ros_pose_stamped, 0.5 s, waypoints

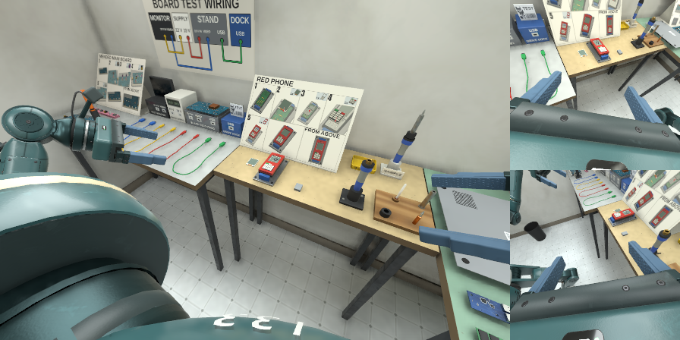R 402 -57 264, 9 87 -48, 100 -7 7, 110. L 298 493 214, 79 -35 -50, -43 -90 -4, 110. Base. Head 35 40. Camera 98 48 483, 63 45 -64, 58 -82 0
right_pose: {position: {x: 0.4016, y: -0.0568, z: 0.2644}, orientation: {x: -0.614, y: -0.601, z: -0.394, w: 0.326}}
right_gripper: {position: 0.1100}
left_pose: {position: {x: 0.2983, y: 0.4931, z: 0.2135}, orientation: {x: 0.841, y: -0.202, z: 0.494, w: 0.092}}
left_gripper: {position: 0.1100}
base: {forward: 0.0000, left: 0.0000, turn_left: 0.000}
head: {pan: 0.615, tilt: 0.690}

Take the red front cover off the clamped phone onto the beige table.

right_pose: {position: {x: 0.4020, y: -0.0556, z: 0.2641}, orientation: {x: -0.614, y: -0.601, z: -0.394, w: 0.326}}
left_pose: {position: {x: 0.2987, y: 0.4942, z: 0.2127}, orientation: {x: 0.841, y: -0.202, z: 0.494, w: 0.093}}
base: {forward: 0.0305, left: 0.0560, turn_left: 0.207}
